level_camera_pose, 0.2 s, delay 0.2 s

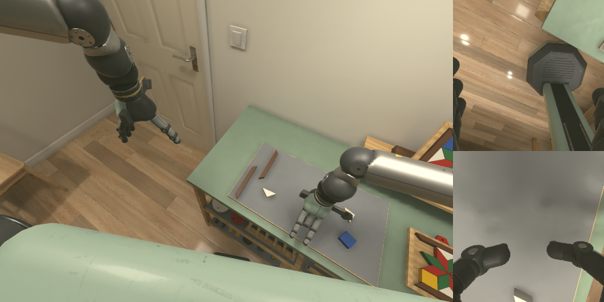R 286 673 203, -2 100 0, -47 0 -88, 33, tips 0 -26 129, 23 103 129, 0 24 131, -23 102 129. L -219 411 344, 0 100 0, 99 0 -17, 126, tips 0 76 145, 23 -74 147, 0 -74 147, -23 -74 147. Base. Camera 732, 0 82 58, 100 0 0
R572668301498600500453500412033t500500500i500500500m500500500r500500500 L445603336500600500599500483126t500500500i500500500m500500500r500500500 B500500500

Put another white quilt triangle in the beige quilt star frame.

R551668315499600500454499411033
